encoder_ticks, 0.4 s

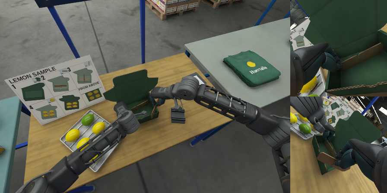R joints 35 57 -44 113 62 -57 3, 523 -205 140, 4 4 -100, 76 65 5, 0, tips 15 39 124, 25 51 126, 6 53 125, -10 43 56. L joints 51 12 -78 86 6 -80 88, 578 -43 58, 18 -6 -98, -96 -21 -17, 0, tips 16 -40 124, 17 -53 125, 6 -45 62, -10 -43 55. Torso joints 376. Camera 226 -26 728, 51 -20 -83, -37 -93 0
2441,2695,1553,3334,2756,1403,2079,0,15,39,124,25,51,126,6,53,125,-10,43,56,2631,2180,1162,3022,2117,1142,3052,0,16,-40,124,17,-53,125,6,-45,62,-10,-43,55,376

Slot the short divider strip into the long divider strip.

2545,2554,1504,3135,2964,1326,1672,0,18,57,117,21,41,122,5,45,121,-10,43,56,2631,2180,1162,3022,2117,1142,3051,0,22,-57,118,19,-37,119,6,-45,62,-10,-43,55,376
